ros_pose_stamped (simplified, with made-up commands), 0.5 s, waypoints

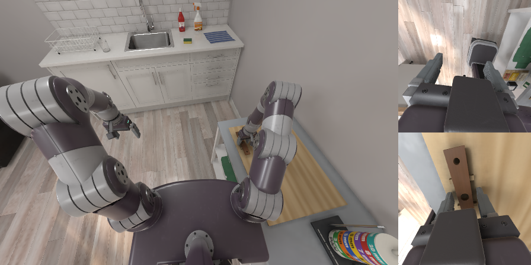R 426 -318 32, 0 0 -100, 14 -99 0, 52. L 390 331 232, 0 0 -100, 0 -100 0, 94. Base. Camera 13 -5 794, 55 -3 -83, -6 -100 0
right_pose: {position: {x: 0.4257, y: -0.3183, z: 0.0321}, orientation: {x: -0.997, y: -0.072, z: -0.001, w: 0.001}}
right_gripper: {position: 0.0518}
left_pose: {position: {x: 0.3895, y: 0.3306, z: 0.2316}, orientation: {x: -1.000, y: 0.000, z: 0.001, w: 0.000}}
left_gripper: {position: 0.0940}
base: {forward: 0.0000, left: 0.0000, turn_left: 0.000}

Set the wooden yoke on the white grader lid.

right_pose: {position: {x: 0.4258, y: -0.3182, z: 0.0322}, orientation: {x: -0.997, y: -0.072, z: 0.000, w: 0.001}}
right_gripper: {position: 0.0213}
left_pose: {position: {x: 0.3895, y: 0.3304, z: 0.2316}, orientation: {x: -1.000, y: 0.000, z: 0.001, w: 0.000}}
base: {forward: 0.0000, left: 0.0000, turn_left: 0.001}
